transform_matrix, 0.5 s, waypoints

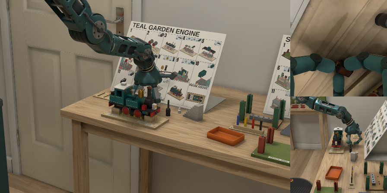R 608 59 810, 0 0 -100, -96 -29 0, 18, tips 0 -15 134, 16 9 137, -16 9 137. Base. Camera -600 -1058 1433, 69 64 -33, 69 -73 2
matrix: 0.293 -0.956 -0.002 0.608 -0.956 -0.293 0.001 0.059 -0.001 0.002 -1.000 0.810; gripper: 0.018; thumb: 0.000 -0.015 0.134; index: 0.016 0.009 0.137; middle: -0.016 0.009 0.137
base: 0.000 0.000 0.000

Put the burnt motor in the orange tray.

matrix: 0.317 -0.948 -0.002 0.608 -0.948 -0.317 0.000 0.033 -0.001 0.002 -1.000 0.844; gripper: 0.004; index: 0.009 0.005 0.132; middle: -0.009 0.005 0.132
